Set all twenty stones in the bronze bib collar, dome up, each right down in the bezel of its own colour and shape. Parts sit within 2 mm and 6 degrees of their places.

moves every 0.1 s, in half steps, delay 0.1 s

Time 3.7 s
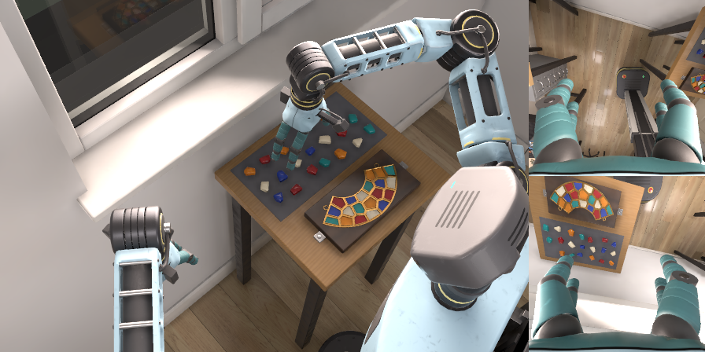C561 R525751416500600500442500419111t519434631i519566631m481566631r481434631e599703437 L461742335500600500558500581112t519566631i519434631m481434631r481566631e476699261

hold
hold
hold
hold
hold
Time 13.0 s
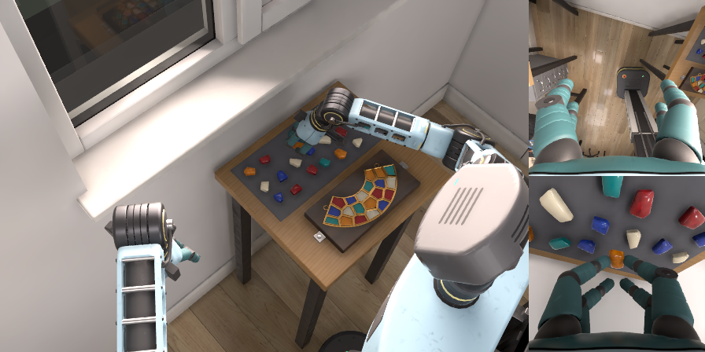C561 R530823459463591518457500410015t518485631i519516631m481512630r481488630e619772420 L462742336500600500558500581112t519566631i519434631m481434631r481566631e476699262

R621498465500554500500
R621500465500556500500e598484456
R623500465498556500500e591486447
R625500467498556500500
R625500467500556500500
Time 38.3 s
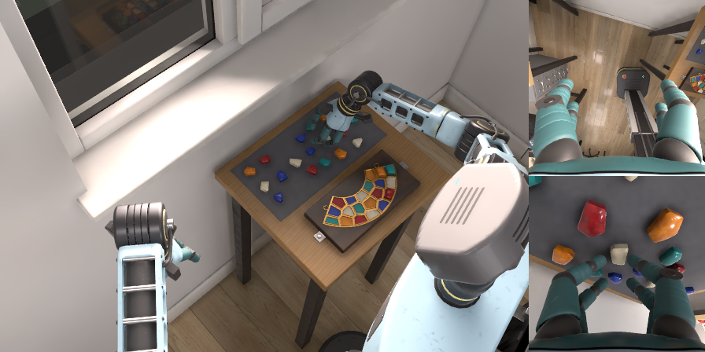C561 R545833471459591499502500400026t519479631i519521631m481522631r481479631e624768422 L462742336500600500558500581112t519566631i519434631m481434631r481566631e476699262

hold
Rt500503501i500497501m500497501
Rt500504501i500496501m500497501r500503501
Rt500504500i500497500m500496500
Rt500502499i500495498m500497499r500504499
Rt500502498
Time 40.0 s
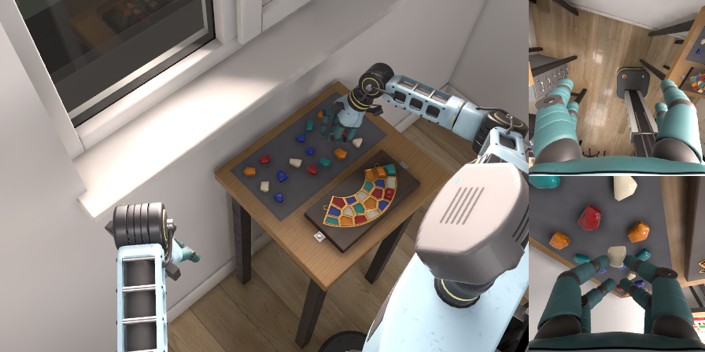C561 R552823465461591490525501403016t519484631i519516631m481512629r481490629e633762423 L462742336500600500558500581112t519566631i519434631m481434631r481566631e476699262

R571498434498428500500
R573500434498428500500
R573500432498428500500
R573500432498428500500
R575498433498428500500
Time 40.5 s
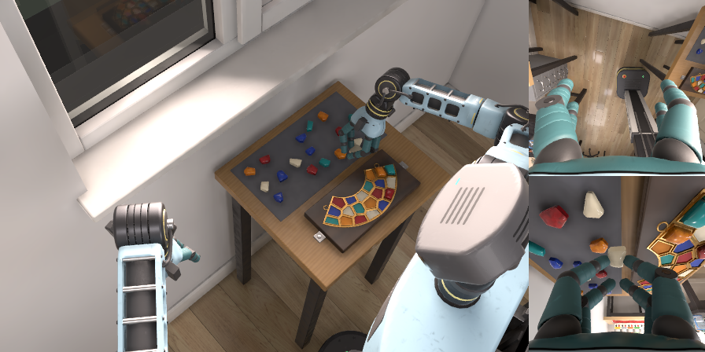C561 R565823452469591473567501426016t519484631i519516631m481512629r481491629e642756422 L462742336500600500558500581112t519566631i519434631m481434631r481566631e476699262

R575498435500428500500
R574498437500428500500e532474490
R574500437500430500500
R570500440498434498500
R561502449498444498500
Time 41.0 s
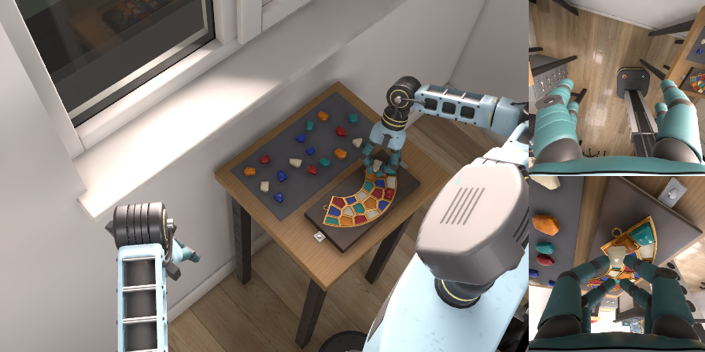C561 R581823438487591462595501469016t519484631i519516631m481512629r481491629e651749419 L462742336500600500558500581112t519566631i519434631m481434631r481566631e476699262

R547504462498456498500
R529510475500472500500
R516514486
R507516493500494500500
R502514496
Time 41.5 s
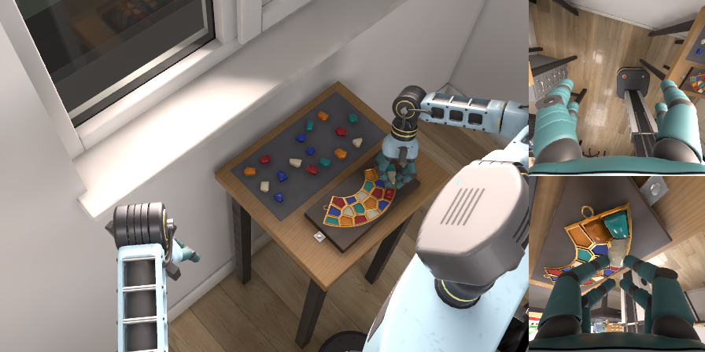C561 R588825432497591460600500493016t519484631i519516631m481512629r481491629e653748418 L462742336500600500558500581112t519566631i519434631m481434631r481566631e476699262

R502510498
hold
R502502498
hold
hold
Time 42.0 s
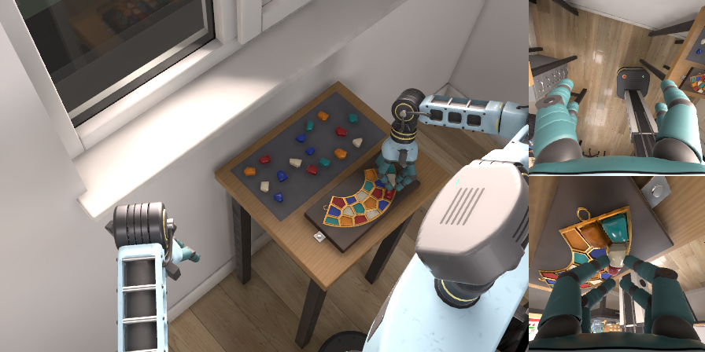C561 R589827432497591459600500494016t519484631i519516631m481512629r481491629e652748418 L462742336500600500558500581112t519566631i519434631m481434631r481566631e476699262

R502500496500508500500
R505502495500514500500
R505506495500514500500
R502508496t500503499i500494498
R502508498t500501500i500498500
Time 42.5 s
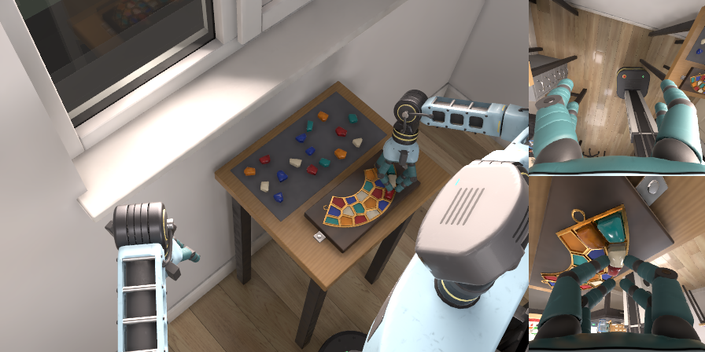C561 R589828431495591459599500487016t519484631i519516631m481512629r481491629e653749417 L462742336500600500558500581112t519566631i519434631m481434631r481566631e476699262

R500508498t500499500i500501500m500501500r500499500
Rt500497500i500503500m500504500r500496500
R500500498
R500490498m500503500r500497500
R500480498
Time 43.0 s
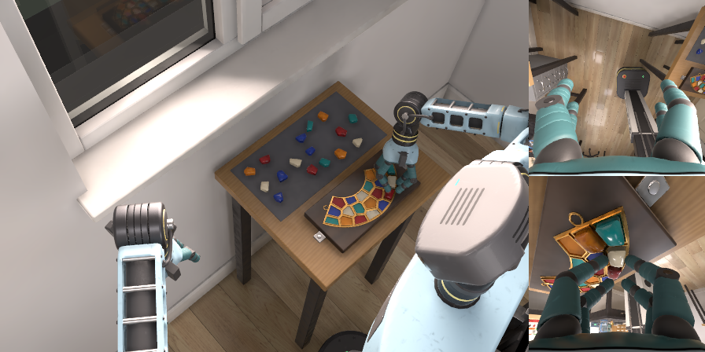C561 R589828431495591459599500487021t519481631i519519631m481515629r481487629e653749417 L462742336500600500558500581112t519566631i519434631m481434631r481566631e476699262

R494474499i500501500m500502501r500496501
R486476500m500503501r500495501
R477482503m500503501r500495501
R473492505m500503501r500496501
R477500503
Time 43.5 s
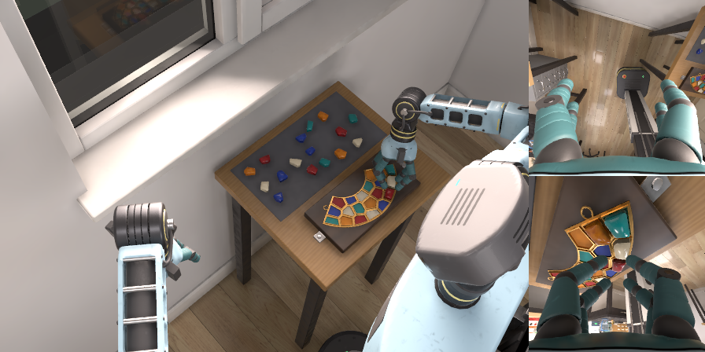C561 R586825432495591459599500487023t519481631i519520632m481518630r481482630e652748419 L462742336500600500558500581112t519566631i519434631m481434631r481566631e476699262

R486508502
hold
hold
Ri500499500
hold
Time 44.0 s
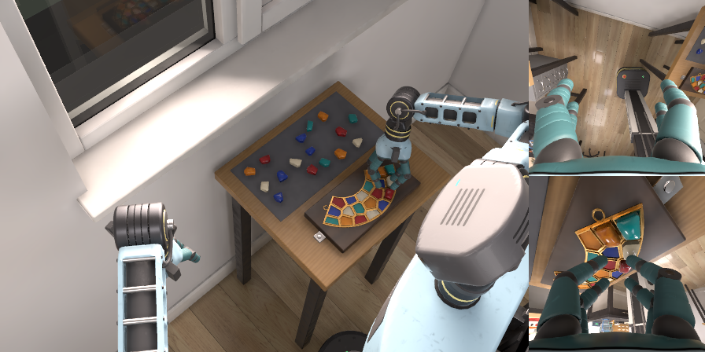C561 R584825433495591460599500487023t519481631i519520631m481519631r481481631e650748421 L462742336500600500558500581112t519566631i519434631m481434631r481566631e476699262

hold
R500500498
R500498498
R496492498500504502500
R486486498500512502500t500494500i500505499m500507500r500493500
R462484501500530502500i500506500
R433486506500554500500i500506500
R396492511500582500500
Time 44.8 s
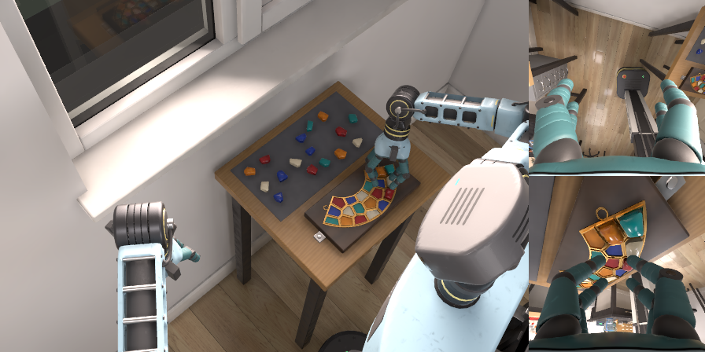C561 R581824433491591460598500478031t519476631i519523631m481524631r481476631e649749421 L462742336500600500558500581112t519566631i519434631m481434631r481566631e476699262

R365494517500606500500e459552503
R344496521500622502500e448570496
R334496524500632502500e437584490
R330496523500636502500e421592486
R330496525502636502500e402596480
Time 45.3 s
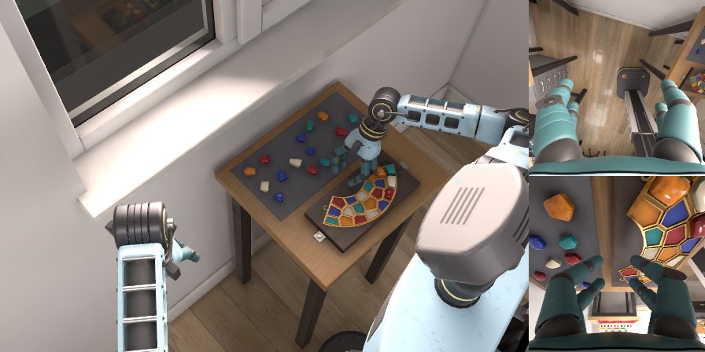C561 R554824437468592476558499418034t519475631i519525631m481526631r481474631e639762420 L462742336500600500558500581112t519566631i519434631m481434631r481566631e476699262

R330494525502636502500e378598473
R332494525501638504500
R336494526501638504500
R338494522504638502500e320550470
R348492519504630502500e318510489
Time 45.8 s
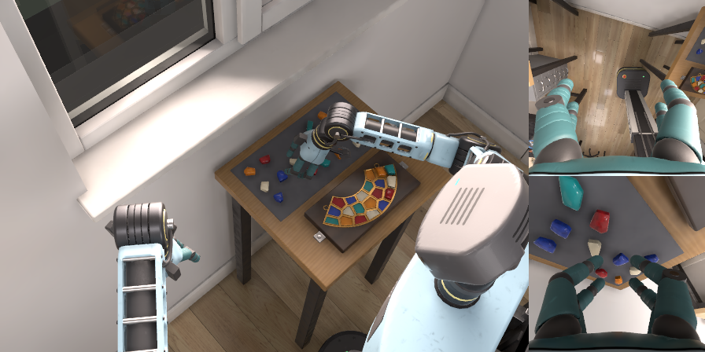C561 R521824444462592511470499405034t519475631i519526631m481526631r481474631e612779415 L462742336500600500558500581112t519566631i519434631m481434631r481566631e476699262

R363492517504618500500e324476504
R393496515504594500500e356460508
R424502513504570502500e389460504
R459514509504542502500e431472502
R481522506502522502500e464482502
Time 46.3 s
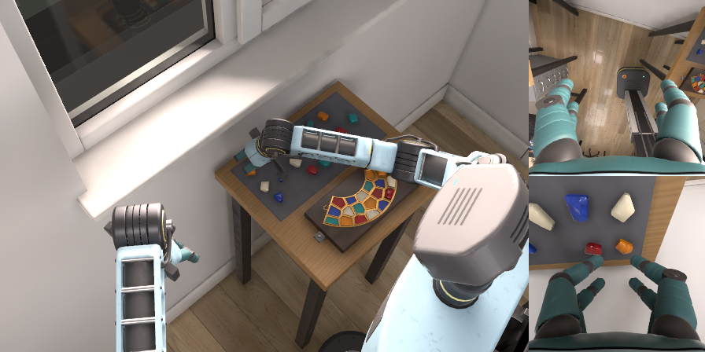C561 R498824448478592534416500446034t519475631i519526631m481526631r481474631e585773415 L461742336500600500558500581112t519566631i519434631m481434631r481566631e476699262

R496526501e481490504
R500526502e491492505
R502520500e495494505
R502514500e495492507
hold
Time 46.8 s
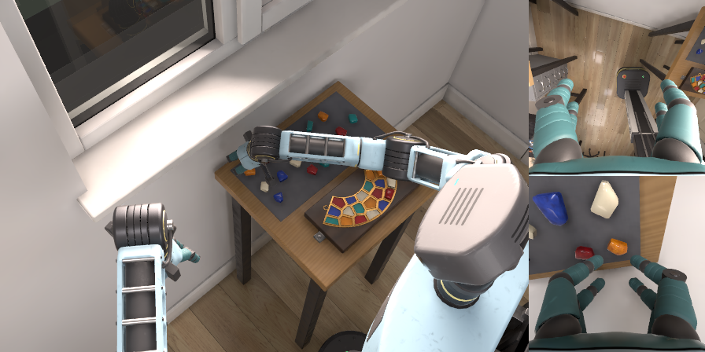C561 R496829449480591535413500451034t519475631i519526631m481526631r481474631e583772416 L462742336500600500558500581112t519566631i519434631m481434631r481566631e476699262

hold
R502498498500500500500
hold
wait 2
R504510499
R504522499
